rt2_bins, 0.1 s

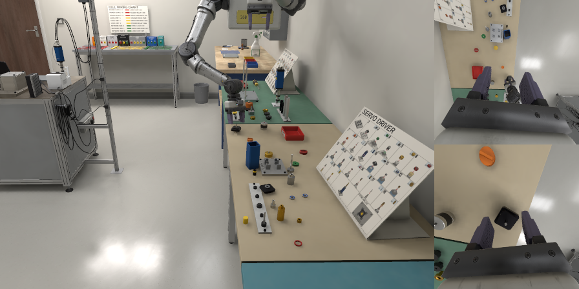R 512 -130 66, 24 9 -97, 36 -93 0, 54. L 713 -75 538, 36 -3 -93, -13 -99 -2, 55. Base. Camera 2003 -283 633, -90 3 -42, 3 100 0

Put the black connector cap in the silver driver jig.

0 128 128 128 129 123 141 109 128 128 128 128 128 128 106 128 128 128
